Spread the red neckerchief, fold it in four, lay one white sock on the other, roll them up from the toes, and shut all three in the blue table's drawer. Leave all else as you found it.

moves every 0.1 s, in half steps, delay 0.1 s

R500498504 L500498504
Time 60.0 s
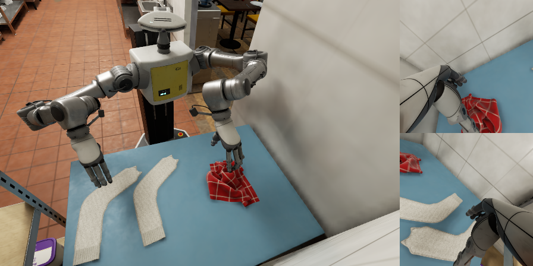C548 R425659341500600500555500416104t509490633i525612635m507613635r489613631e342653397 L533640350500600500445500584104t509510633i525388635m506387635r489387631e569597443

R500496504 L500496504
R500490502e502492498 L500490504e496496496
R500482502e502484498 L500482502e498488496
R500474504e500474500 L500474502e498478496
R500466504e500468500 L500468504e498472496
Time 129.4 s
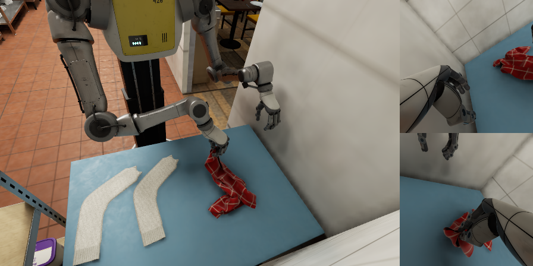C548 R531668376498600501590502456000t517543635i527553635m506552636r489551632e422631369 L587651408503600495453506588050t513482634i525416635m506416635r489416631e537643501

R440542536503510508500t502517494 L485522521504504502500
R439542538505510508500t502517494 L485520521504504502500
R439542538505510508500t502517494 L485520521504504502500
R439542538505510508500t502517494 L485520521
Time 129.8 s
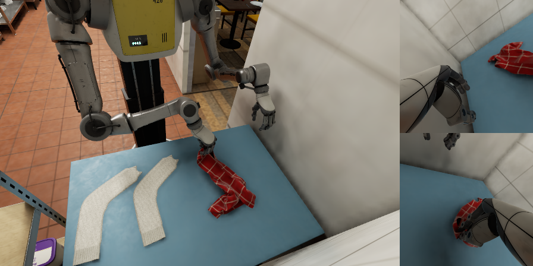C548 R517678385493600505586509449000t517543635i527553635m506552636r489551632e413638376 L584657413502600498456503590050t513482634i525416635m506416635r489416631e535642506

R441540538503510508500t502517494e460520527 L485522521502504502500
R446542532502510506500t502517494 L485520519504504502500
R458540525500510502500t502517494 L489518513
R469540514498512498500t502517494 L493518509
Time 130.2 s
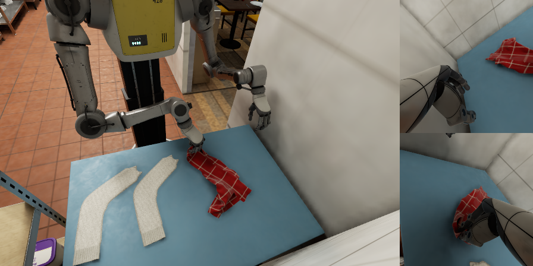C548 R507686391490599507582512444000t517543635i527553635m506552636r489551632e405642382 L582661416501600500458501591050t513482634i525416635m506416635r489416631e532642510

R480542505496514494500t502517494 L496516504
R488532501496512494500t502517494 L498510500
Rt502517494
Rt502517494
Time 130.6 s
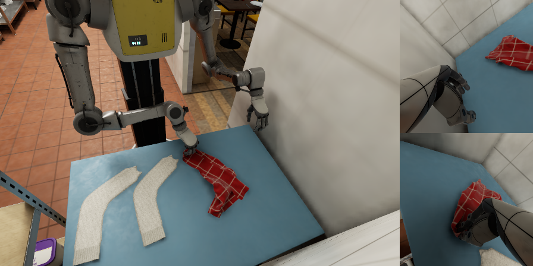C548 R504693392493600505577508437000t517543635i527553635m506552636r489551632e401644387 L582664417501600500458500591050t513482634i525416635m506416635r489416631e531642511

Rt502517494
Rt502517494
Rt502517494 L496498502
Rt502517494
R498500498t502517494
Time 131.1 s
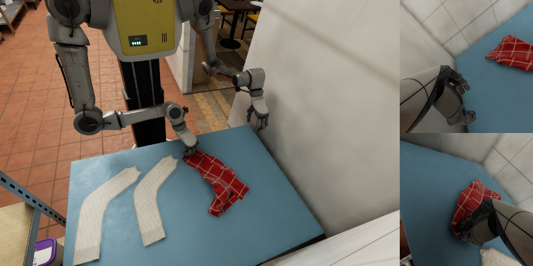C548 R504693392493600505577508437000t517543635i527553635m506552636r489551632e401644387 L582664417501600500458500591050t513482634i525416635m506416635r489416631e531642511

Rt502517494
Rt502517494
Rt502517494
R498498502t502517494
Rt502517494 L497498492
